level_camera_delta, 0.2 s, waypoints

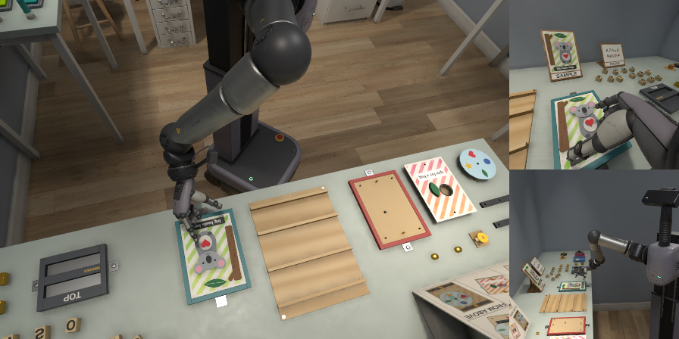R -74 648 214, 61 73 -30, -51 7 -85, 54, tips 12 -5 105, 11 86 105, 6 37 62, -8 34 55. Base. Camera 1526, 5 88 48, 100 -5 0

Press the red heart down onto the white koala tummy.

R502456524498500500506t500495499i501503499m500500499r500500500 B500500501
